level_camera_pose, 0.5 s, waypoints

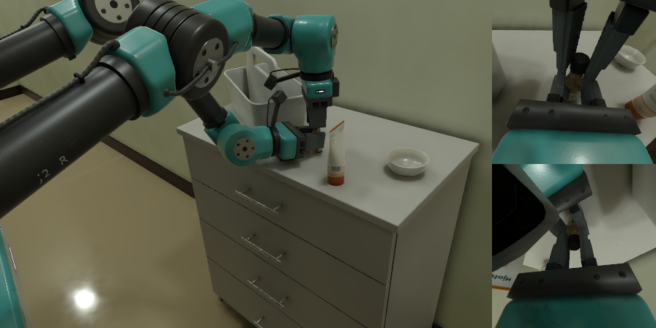R 126 389 825, 0 100 0, -2 0 100, 20. L 124 433 824, 94 14 31, 31 -1 -95, 27. Camera 476, -5 51 86, 100 9 0
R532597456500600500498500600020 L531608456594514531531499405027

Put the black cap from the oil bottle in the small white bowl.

R532596456500600500472500596000 L531608456594514531531499405000
